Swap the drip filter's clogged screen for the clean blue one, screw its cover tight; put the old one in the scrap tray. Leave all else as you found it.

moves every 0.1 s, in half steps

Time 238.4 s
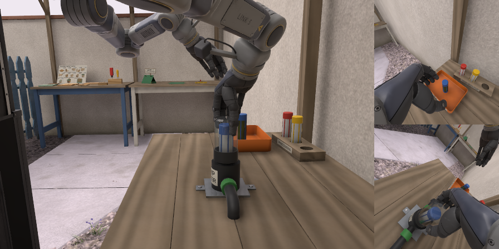C512 R525540417499600500465500594058t515510625i521583626m504583625r487584621l472586609e495479331 L530513497544587479457500410056t515488624i521418625m504418625r488417622l473415609e446486541

R496500500500388500500e545502607
R496500500500396498500e539484606
R498498500500410498500e528472594
R498496498500438500500
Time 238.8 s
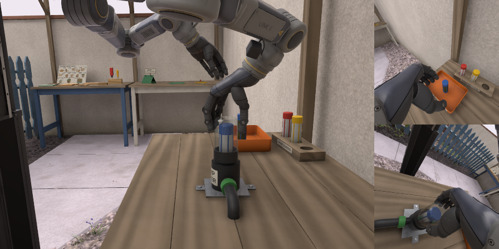C512 R524540417499600500410499543058t515510625i521583626m504583625r487584621l472586609e503477351 L530513497544587479457500410056t515488624i521418625m504418625r488417622l473415609e446485541

R498496498500472500500
hold
hold
R498500496
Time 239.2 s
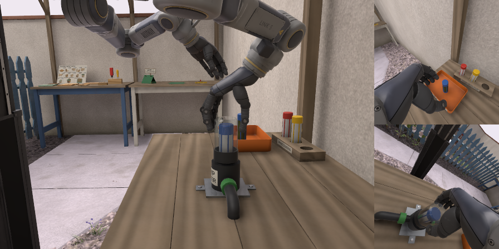C512 R524540417499600500405499532058t515510625i521583626m504583625r487584621l472586609e504476355 L530513497544587479457500410056t515488624i521418625m504418625r488417622l473415609e446486541

hold
hold
R498500498
hold
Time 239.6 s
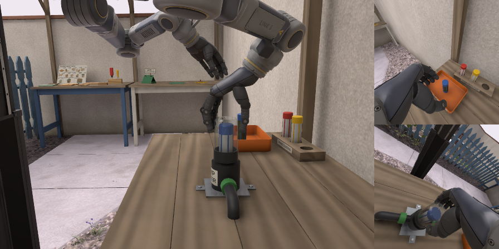C512 R524540417499600500405499532058t515510625i521583626m504583625r487584621l472586609e504476355 L530513497544587479457500410056t515488624i521418625m504418625r488417622l473415609e446486541

hold
R496500498m500499500r500499500
Rt500509500i500491500m500491500r500491500l500492500
R498500498500502500500t500512500i500489500m500489500r500489500l500489500
Rt500503500i500499500m500499500r500495500l500494499
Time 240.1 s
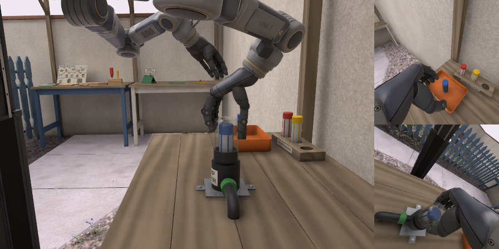C512 R524540417499600500405499532050t515513625i521578626m504578626r487578621l473581610e504476355 L530513497544587479457500410056t515488624i521418625m504418625r488417622l473415609e446486541

R498498498500502500500t500513498i500496499m500500499
Rt502526495i500489498m500496498
R498498498500506500500t503533492i499484497m500492498
R496498498500524500500m500492498
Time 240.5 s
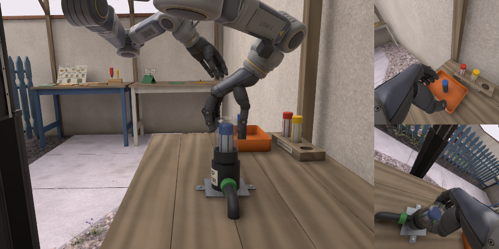C512 R525540417499600499406499535047t515516624i521579626m504578625r487576621l472578609e503476355 L530513497544587479457500410056t515488624i521418625m504418625r488417622l473415609e446486541

R494498498500544498500t503534490i499479495m500487497r500496500l500496500e491504454
R494498498500568498500
R496498498500588500500e470506410
R496500498500602500500t503535490i499480496
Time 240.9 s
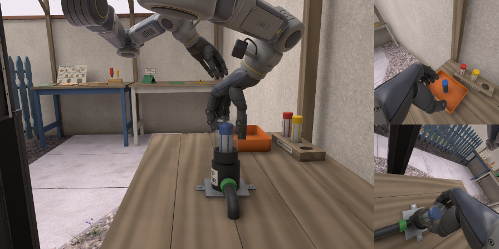C512 R525540417499600499433500574046t515516625i521578625m503577625r487572621l472574609e499478340 L530513497544587479457500410056t515488624i521418625m504418625r488417622l473415609e446486541

R498500498500606498500e460492410
R498498500500598498500t503533491i499481497m501489498
R498498500500590500500t503531492i500482497e479446451
R498500500500578500500t502530493i500483497m501490498
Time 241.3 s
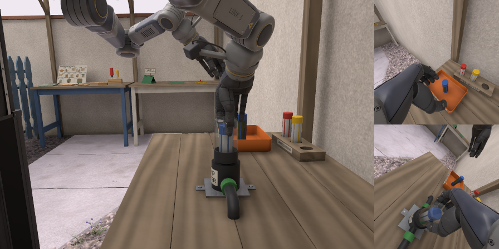C512 R524540417499600499500501600046t515516625i521578626m504578625r487572621l472574609e492472324 L530513497544587479457500410056t515488624i521418625m504418625r488417622l473415609e446486541

R498500500500562500500t502528493e500426494
R498498500500550500500i499484497
R498500500498544500500t503527494
R498500500498544500500e512424535
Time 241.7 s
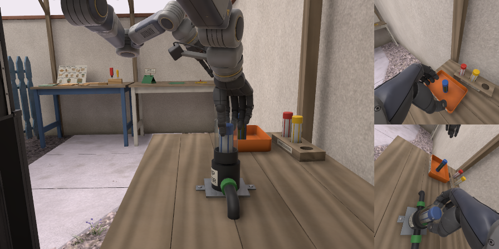C512 R524540417499600500536500593046t514516625i522578626m504578625r487572621l472574609e493457325 L530513497544587479457500410056t515488624i521418625m504418625r488417622l473415609e446485541

R498500498498544500500m500490498
R496500498498548500500
R498500498500552500500
R498500498500554500500e508544499
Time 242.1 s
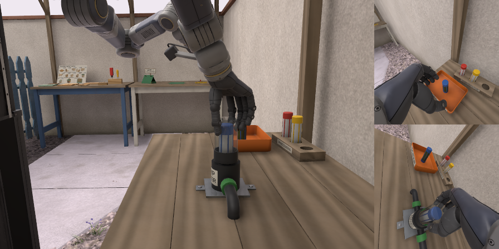C512 R524540417499600499568501573047t514516625i521578625m504578625r487572621l472574609e494453328 L530513497544587479457500410056t515488624i521418625m504418625r488417622l473415609e446486541

R498500498500556500500t505528493
R498500498498576500500e522546533
R498500500498598500500e534544564
R498500500500610500500t503531492i499482496m501489497e536540588
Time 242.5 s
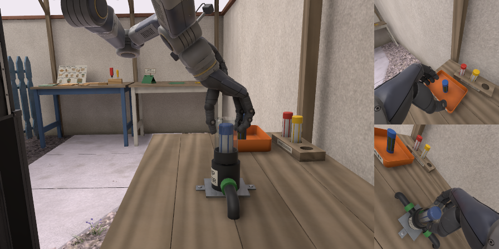C512 R524540417499600500597501525046t516516625i522578625m504578625r487572621l472574609e499462335 L530513497544587479457500410056t515488624i521418625m504418625r488417622l473415609e446486541

R500498500500612500500i499481496
R500500500498612500500t502531492e525544605
R498498500498612502500i499482497
R498500498498612502500e508530594
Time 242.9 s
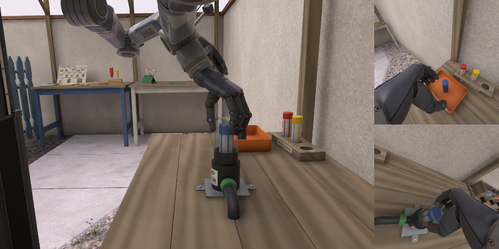C512 R524540417500600500584500446046t515516625i521578625m504577625r487572621l472574609e504472356 L530513497544587479457500410056t515488624i521418625m504418625r488417622l473415609e446486541

R498500496498612502500e506490590
R498500496498600500500t503530492i499483497m500490498e505458578
R498500498498584500500e500454562 Le504500500
R498498498500552500500e498472538
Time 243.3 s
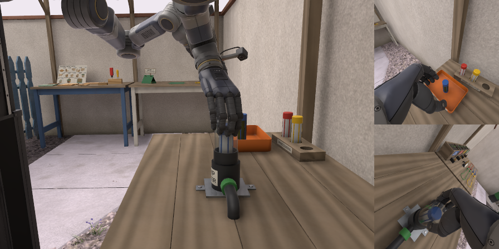C512 R524540417499600499525499403046t516516624i521578626m504578625r487572621l472574609e505467372 L530513497544587479457500410056t515488624i521418625m504418625r488417622l473415609e446486541

R498498496
Rt503528493
hold
hold
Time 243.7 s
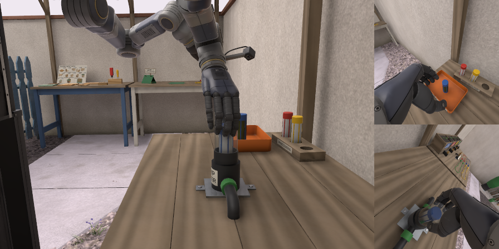C512 R524540417499600499517499402046t516516624i521578626m504578626r487572621l472574609e505465374 L530513497544587479457500410056t515488624i521418625m504418625r488417622l473415609e446486541

Re499518492
Re499538490
Re497548488
Re495550488
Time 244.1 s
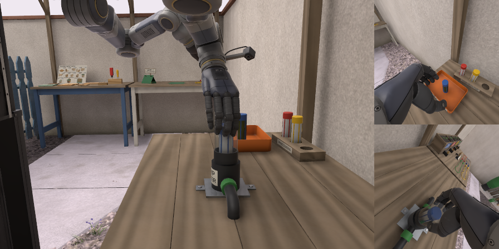C512 R524540417499600499518499402046t516516625i521578626m504578626r487572621l472574609e505472372 L530513497544587479457500410056t515488624i521418625m504418625r488417622l473415609e446485541

Rt501514498i499491499m500495499
Rt499500500i500499500m500499500
Rt500499500i500502500m500502500r500502500l500502500
R498498498500498500500t500498500i500503500m500503500r500503500l500503500
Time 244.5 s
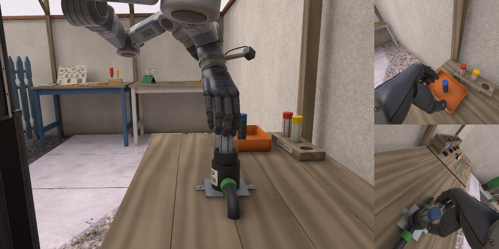C512 R524540417499600499518499402051t516513625i521580626m504579626r487573621l472575609e504475371 L530513497544587479457500410056t515488624i521418625m504418625r488417622l473415609e446485541

R498500498500486500500t500498500i500504500m500504500r500505500l500505500
R498500498502466500500t500494500i500505500m500506500r500510500l500510500
R498498498502442500500t499496500i500502500m500503500l501507500e504476474
R498498498502420500500t499498500
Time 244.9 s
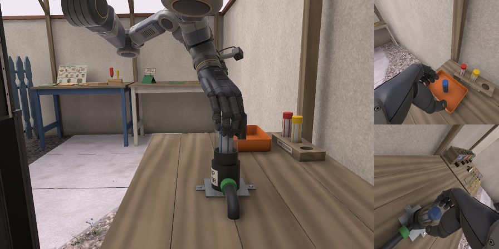C512 R524540417499600500541500409060t516509625i521584626m504584626r487582622l473584609e505473367 L530513497544587479457500410056t515488624i521418625m504418625r488417622l473415609e446485541

R498498498502404500500t499501500r500502500l500502500e502460444
R498498498500398500500
R498498498500394500500e493460422
R498500498502394502500e484456411
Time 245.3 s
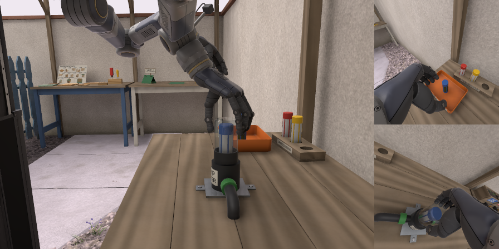C512 R525540417499600499593500462059t515510625i521584626m504584626r487584622l473586609e504464353 L530513497544587479457500410056t515488624i521418625m504418625r488417622l473415609e446485541

R496500496502394502500
R496498498502394500500e468466406
R498498498502396500500e465456420
R500500498502402500500e468446446
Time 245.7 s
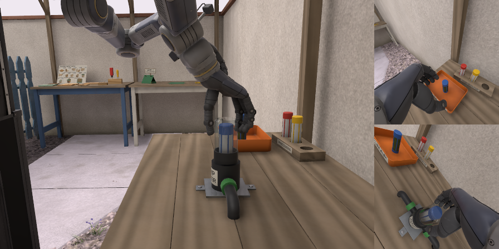C512 R524541417499600499592502540059t515510625i521584626m504584626r487584622l473586609e498455335 L530513497544587479457500410056t515488624i521418625m504418625r488417622l473415609e446486541

R500498498502414502500
R502496500502438500500
R502496500502458500500
R500498500502466500500
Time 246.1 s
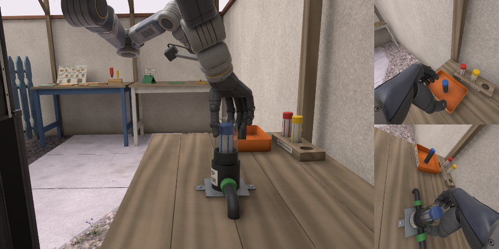C512 R524541417499600499558502581059t515510625i521584626m504584626r487584622l473586609e495443334 L530513497544587479457500410056t515488624i521418625m504418625r488417622l473415609e446486541

R502496500502468500500e500490506
R502498500502468500500
R498500498502468500500e497576454
R496500496500458500500e490610445
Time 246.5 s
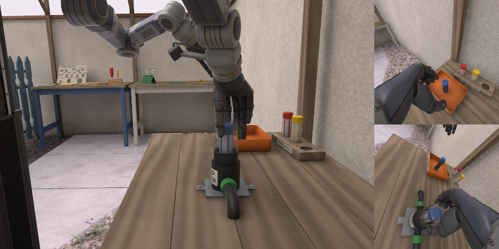C512 R524541417499600500540501592059t515510625i521584626m504584626r487584622l473586609e494448330 L530513497544587479457500410056t515488624i521418625m504418625r488417622l473415609e446485541

R498498498500444500500e487634453 Le502502500
R498498498500438500500e489632479
R498500498502430500500e499608512
R498502498500414500500
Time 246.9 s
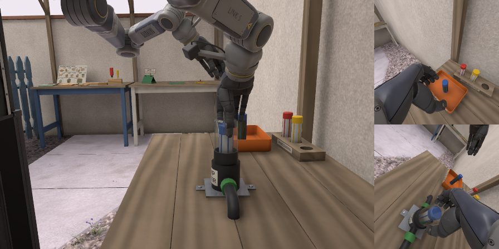C512 R525540417499600500496500600059t515510625i521583626m504584626r487584622l473586609e492474325 L530513497544587479457500410056t515488624i521418625m504418625r488417622l473415609e446485541

R496500500500402498500
R496498500502394500500e542512589
R498500498500396500500
R498498498500406500500e534484596
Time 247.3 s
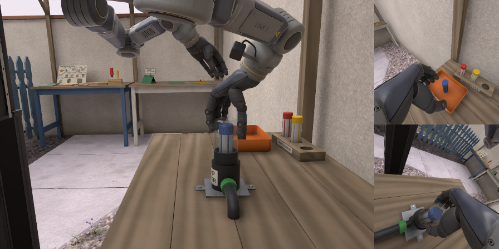C512 R524541417499600500423499564059t515510625i521583626m504584626r487584622l473586609e500479342 L530513497544587479457500410056t515488624i521418625m504418625r488417622l473415609e446486541

R498498498500426500500
R498496498500460498500
R498498498500486498500
R498498496
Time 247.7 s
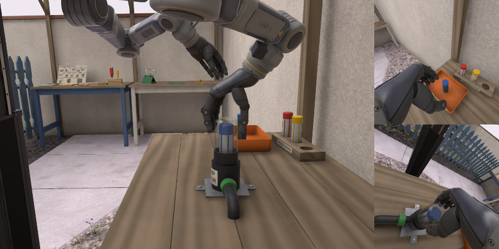C512 R524540417499600500409499541059t515510625i521583626m504584626r487584622l473586609e503477352 L530513497544587479457500410056t515488624i521418625m504418625r488417622l473415609e446485541

R498500496
hold
Rt500501500i500499500m500498500r500498500l500497500
R498500498500502500500t500509500i500490500m500489500r500490500l500489500
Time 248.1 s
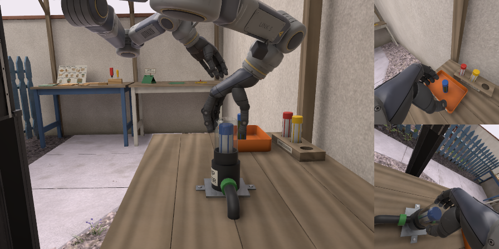C512 R524540417499600500409499541058t515510625i521583626m504583626r487583622l473585609e503477352 L530513497544587479457500410056t515488624i521418625m504418625r488417622l473415609e446485541

Rt500511500i500488500m500488500r500488500l500489500
R498498496500502500500t500511500i500494500m500494500r500495500l500494500
R498498496t501507499i499495499m500498499r500496500l500497500
R498500498500502500500t502521496i499489498m500495498
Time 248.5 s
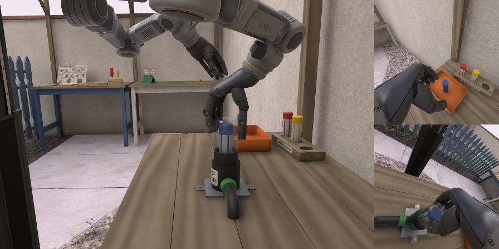C512 R524540417499600500410499543048t515514625i521578626m504577626r487573622l472574609e503477352 L530513497544587479457500410056t515488624i521418625m504418625r488417622l473415609e446485541

R498500498500504500500t503532491i499482496m501490497
R498498498500518500500t503534491i500481496m501490497
R496498498500536500500t503535490i499478495m501487497r500497500l500497500
R496498498500560498500e482504437
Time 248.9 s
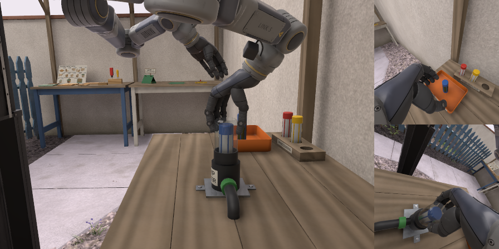C512 R525541417499600499420499560046t514516625i521578626m504576626r487570622l472572609e502478348 L530513497544587479457500410056t515488624i521418625m504418625r488417622l473415609e446485541

R496498498500584498500t504534490i499478495
R496498498500598500500e464504412
R498500498500604500500t504532491i499479496m500488497
R496498498500598500500t504531492i499480496e467472432
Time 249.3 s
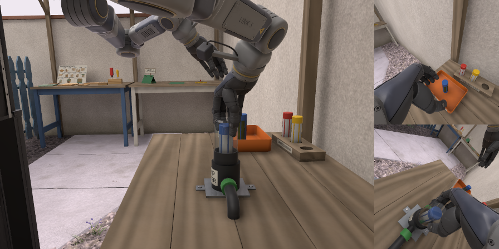C512 R525541417499600500480500598046t514516624i521578626m504576626r487568622l472570609e494479329 L530513497544587479457500410056t515488624i521418625m504418625r488417622l473415609e446485541

R496498498498586498500t504530492i499481496e481444453
R498500498498576498500t504529493m500489497e495428478
R498500498498564500500
R498498498500554500500t504528493i499482496e507430508
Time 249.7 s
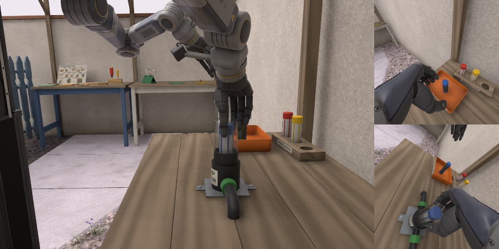C512 R525541417499600500533501595046t514516625i521578626m503576626r487568622l472570609e492465323 L530513497544587479457500410056t515488624i521418625m504418625r488417622l473415609e446485541

R498498498498550500500e514424527
R496498498498548500500
R496500498498548500500t504529493i499481496m501489497
R494500498498556500500
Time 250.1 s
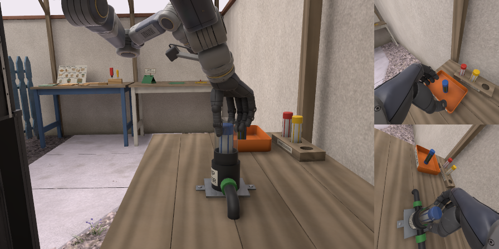C512 R524541417499600500564501577046t515516625i521578625m503576626r487568622l472570609e494455326 L530513497544587479457500410056t515488624i521418625m504418625r488417622l473415609e446485541

R496500498498566500500e511544511
R496498498498570498500
R496498500498578498500e525544542 Le504502498
R498500500498584500500
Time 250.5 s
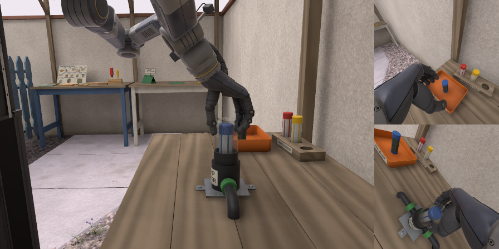C512 R524541417499600500595501532046t515516625i521578625m503576626r487568622l472570609e497465331 L530513497544587479457500410056t515488624i521418625m504418625r488417622l473415609e446486541

R498498500498582500500t503530492i500480496e531530568
R498498500498576500500
R498498500496572500500
R498498498496572500500e517528569
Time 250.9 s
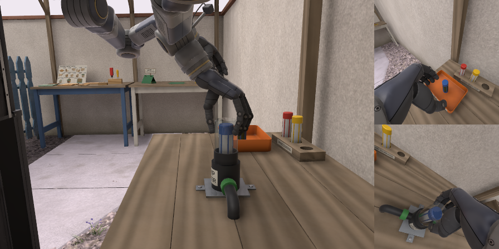C512 R524541417500600500597501478046t511516624i522577625m504577626r487568622l472570609e502472344 L530513497544587479457500410056t515488624i521418625m504418625r488417622l473415609e446486541

R498498498498572500500
R498498496498572500500t509529493i498481496m500487497e508524562
R496498496498572502500
R496498496498568502500t514529493i497483496e506500556
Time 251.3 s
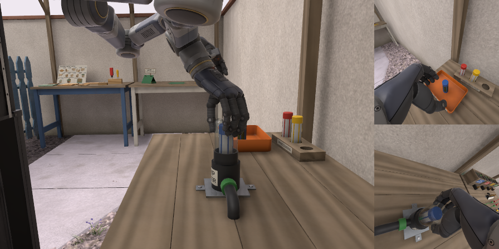C512 R525541417499600500578500437044t505517623i523577625m504577626r487568622l472570609e504477358 L530513497544587479457500410056t515488624i521418625m504418625r488417622l473415609e446486541

R496496498500552500500t518528494i497483497m500488497e507478542
R498498498500480500500t522527495e497510482
Rt523526494
hold
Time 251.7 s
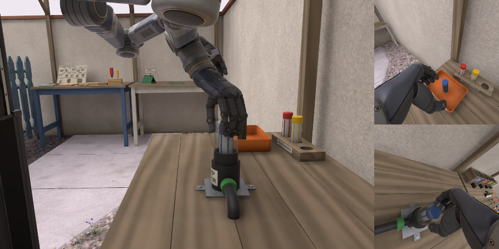C512 R524541416499600499576500435043t512517624i522578626m503573625r487568622l472570609e504478358 L529512496544587479457501410056t515488624i521418625m504418625r488417622l473415609e446486541

Rt515527493i498481496m501493498
hold
R500500502500500500500
hold
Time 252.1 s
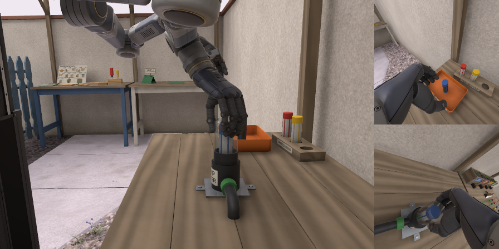C512 R523541416499600499576500435043t512517624i521578626m503573625r487568622l472570609e504478357 L530513497544587479457500410056t515488624i521418625m504418625r488417622l473415609e446486541

hold
hold
R504498506502502498500t511517497i499488498m500496499
R507498508t503504500i500497500m500499500
Rt500499500i500501500m500501500r500501500l500501500
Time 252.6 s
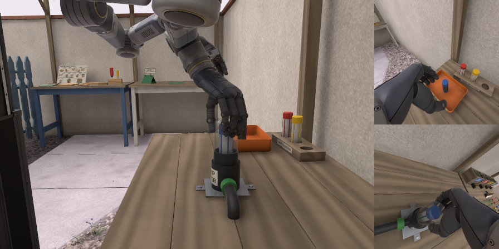C512 R524541416499600499576500435045t510516624i522578626m503574626r487568622l472570609e504478358 L530513497544587479457500410056t515488624i521418625m504418625r488417622l473415609e446486541

R505494508502500500500t501498500i500503500m500502500r500503500l500503500
R502474506502492498500t503498500i500504500m500503500r500504500l500504500
R500450502502482498500t503496500i500505500m501505500r500507500l500507500
R496434498502478498500t503488500i500512500m501512499r500514501l501515500e502460476
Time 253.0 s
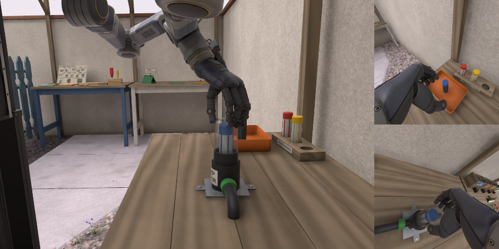C512 R525536417500600500580500440053t512512624i522582626m503579626r487573622l472575609e504475356 L530513497544587479457500410056t515488624i521418625m504418625r488417622l473415609e446486541

R494428494500476498500t503485500i500515500m501519499r500521500l501517499e502452472
R491430483498470494500t502490500i499509499m501513499r500515500l500515497e497452460
R488436471497468490500i499502500m500505500r500509499e493454448
R485448459497468484500i500499500
